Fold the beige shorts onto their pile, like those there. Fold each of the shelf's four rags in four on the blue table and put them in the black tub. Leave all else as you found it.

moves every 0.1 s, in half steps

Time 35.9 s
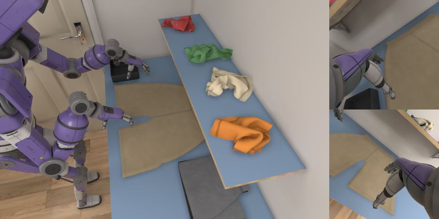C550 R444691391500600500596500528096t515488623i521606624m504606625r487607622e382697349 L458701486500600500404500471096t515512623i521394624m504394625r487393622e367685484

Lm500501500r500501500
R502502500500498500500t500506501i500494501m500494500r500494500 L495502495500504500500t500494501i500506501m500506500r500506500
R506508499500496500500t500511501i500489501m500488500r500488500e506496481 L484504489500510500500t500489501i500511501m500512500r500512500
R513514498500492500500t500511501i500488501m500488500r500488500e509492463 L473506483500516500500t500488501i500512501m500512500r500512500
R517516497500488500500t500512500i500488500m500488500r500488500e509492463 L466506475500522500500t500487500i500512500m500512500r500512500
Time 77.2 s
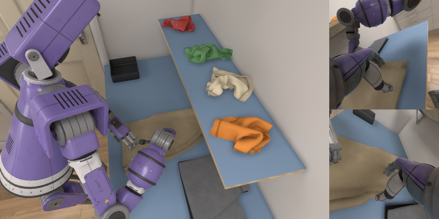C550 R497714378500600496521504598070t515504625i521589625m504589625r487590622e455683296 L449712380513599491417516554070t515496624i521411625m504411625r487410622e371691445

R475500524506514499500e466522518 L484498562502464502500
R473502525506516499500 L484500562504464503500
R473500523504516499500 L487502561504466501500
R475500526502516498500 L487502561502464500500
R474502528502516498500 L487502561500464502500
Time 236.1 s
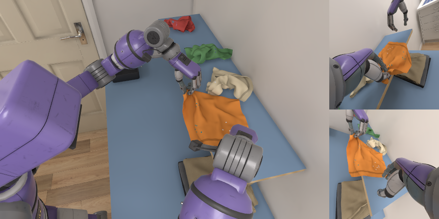C550 R545632323505599509551490585042t515518624i521576625m504576625r487576621e498626245 L519634385509599495412510547000t520460624i521447622m505456614r489458611e436632407

R487500493503504505500t500497500i500502500m500502500r500502500
R474502487506508509500t500496500i500504500m500504500r500504500
R461504480510514514500i500503500
R449506478511516518500
R446508476512518521500
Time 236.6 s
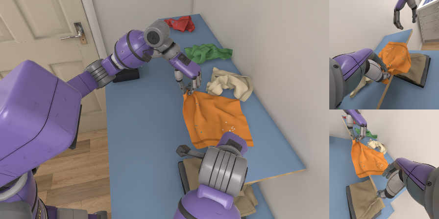C550 R535633319495598517561490578049t515515624i521579625m504579626r487580621e497631238 L519634385509599495412510547000t520460624i521447622m505456614r489458611e436632407

R447512478514520523500
R457514482516520523500e489528461
R466516486516520523500
R474520489518516524500
R481526492522514522500
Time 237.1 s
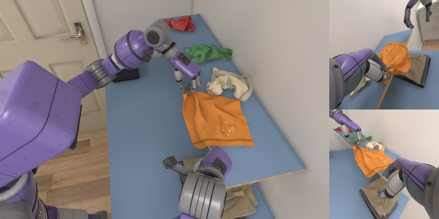C550 R524637315479591535576492564049t515515624i521579625m504580626r487580621e493640228 L519634385509599495412510547000t520460624i521447622m505456614r489458611e436632407

R485534495524514523500
R484540497523512520500
R486546501523512520500
R487548504525514521500
R489552506525514519500
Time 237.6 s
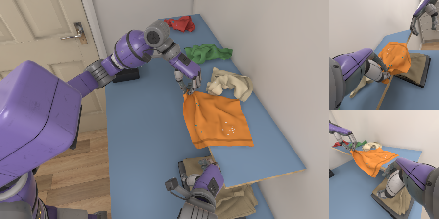C550 R520648316469575558585495552049t515515624i521579625m504580626r487580621e485655221 L519634385509599495412510547000t520460624i521447622m505456614r489458611e436632407

R489554506525514519500
R490552508525514521500
R494552509525512521500
R496554511525512517500
R497552514528512515500
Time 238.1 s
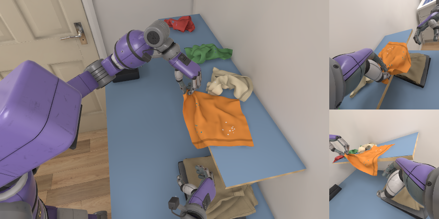C550 R518662320466553577591500541049t515515624i521579625m504580626r487580621e473670218 L519634385509599495412510547000t520460624i521447622m505456614r489458611e436632407

R501552514530512514500
R505554517530512512500
R508552522530512512500
R512544525530512512500
R520536532527508509500
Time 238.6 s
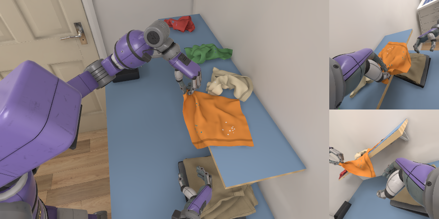C550 R520674326470525592595500531049t515515624i521579625m504580626r487580621e460683223 L519634385509599495412510547000t520460624i521447622m505456614r489458611e436632407

R529528542519506506500
R538520548513504505500
R538512546507502503500
R532506536506500503500
R525502527
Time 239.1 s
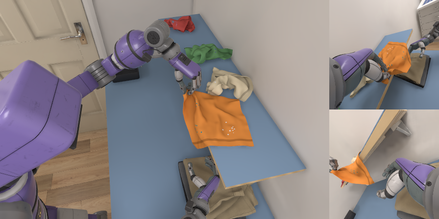C550 R529677337470514595595500530049t515515624i521579625m504580626r487580621e463685237 L519634385509599495412510547000t520460624i521447622m505456614r489458611e436632407

R514500515
hold
hold
R500500498
hold
hold
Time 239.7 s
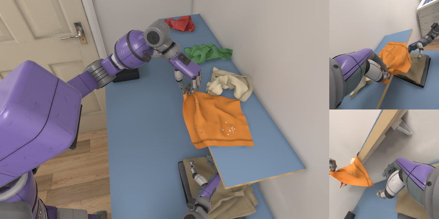C550 R530677338471514595596500530049t515515624i521579625m504580626r487580621e464685239 L519634385509599495412510547000t520460624i521447622m505456614r489458611e436632407

R499500506
R495498513
R494496519
R493496525
R491498529
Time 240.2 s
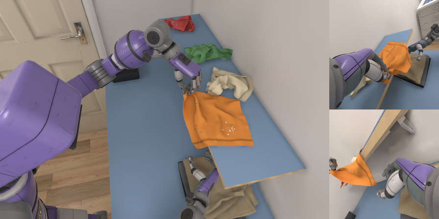C550 R529676343471514595596500530049t515515624i521579625m504580626r487580621e465685241 L519634385509599495412510547000t520460624i521447622m505456614r489458611e436632407

R488498530
R491496529e506496511
R493494527e509494506
R494496521e509494504
R495498515e508494501
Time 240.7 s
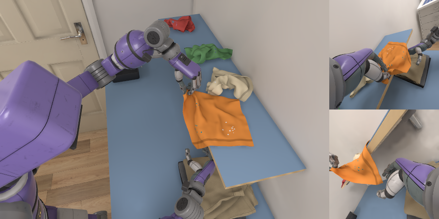C550 R527675350471514595596500530049t515515624i521579625m504580626r487580621e466684245 L519634385509599495412510547000t520460624i521447622m505456614r489458611e436632407

R497500507e504496499
Re502498498
hold
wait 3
Rt500505500i500496500m500495500r500496500
Rt500506500i500495500r500495500
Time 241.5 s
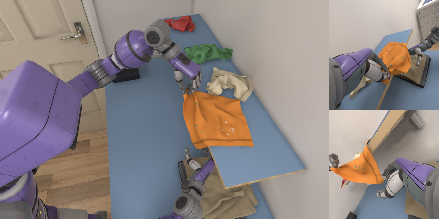C550 R526676351471514595596500529048t515515624i521578625m504579626r487579621e467683244 L519634385509599495412510547000t520460624i521447622m505456614r489458611e436632407

Ri500495500m500495500r500495500
Rt500504500i500495500m500495500r500495500
Rt500503500i500495500m500495500r500495500
Rt500503500i500495500m500495500r500495500
Rt500504500i500495500m500495500r500495500
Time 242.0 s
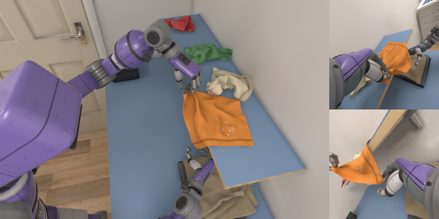C550 R526676351471514595596500529032t515522624i521570625m504570626r487571621e467683244 L519634385509599495412510547000t520460624i521447622m505456614r489458611e436632407

Rt500504500i500495500m500495500r500495500
Rt500504500i500495500m500494500r500495500
Rt500504500i500495500m500494500r500495500
Rt500504500i500495500m500494500r500495500
Rt500504500i500495500m500494500r500495500
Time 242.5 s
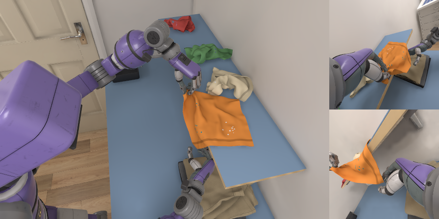C550 R526676351471514595596500529018t515528624i521562625m504561626r487563622e467683244 L519634385509599495412510547000t520460624i521447622m505456614r489458611e436632407

Rt500504500i500495500m500494500r500495500
Rt500504500i500495500m500494500r500495500
Rt500505500i500495500m500494500r500495500
Rt500505500i500495500m500495500r500495500
Rt500505500i500494500r500495500
